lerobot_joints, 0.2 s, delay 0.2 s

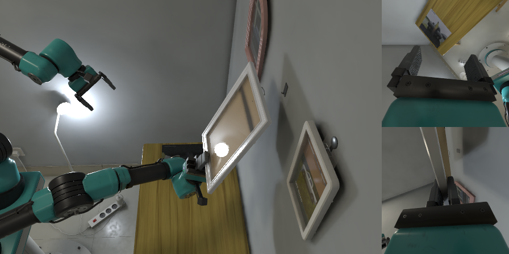R joints -19 71 51 -5 -97 -117, 864 -28 468, 37 -10 92, 93 -2 -38, 13. L joints -22 -3 116 -31 41 156, 509 229 515, 56 -15 -82, -74 -54 -41, 94. Camera 774 -615 1241, 4 68 -73, 100 -6 0
{"right_j1.pos": -19.4, "right_j2.pos": 71.3, "right_j3.pos": 50.5, "right_j4.pos": -4.7, "right_j5.pos": -96.7, "right_j6.pos": -117.1, "right_grip.pos": 14, "left_j1.pos": -22.3, "left_j2.pos": -2.7, "left_j3.pos": 116.2, "left_j4.pos": -31.1, "left_j5.pos": 41.1, "left_j6.pos": 155.8, "left_grip.pos": 100}

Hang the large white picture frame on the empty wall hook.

{"right_j1.pos": -19.4, "right_j2.pos": 71.8, "right_j3.pos": 49.3, "right_j4.pos": -4.6, "right_j5.pos": -95.7, "right_j6.pos": -117.1, "right_grip.pos": 0, "left_j1.pos": -22.3, "left_j2.pos": -2.7, "left_j3.pos": 116.2, "left_j4.pos": -31.1, "left_j5.pos": 41.1, "left_j6.pos": 155.7, "left_grip.pos": 100}
